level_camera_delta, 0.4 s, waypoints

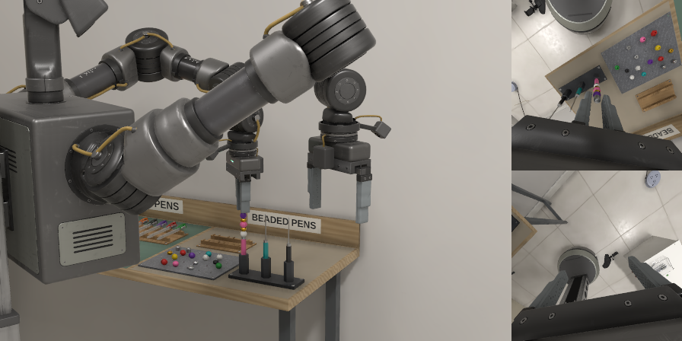R 140 362 1344, 0 100 0, 59 0 -81, 110. L -32 471 1774, 0 100 0, -32 0 95, 19. Camera 640, 0 21 98, 100 1 0

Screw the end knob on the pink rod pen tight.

R500500501 L500500501499484500489
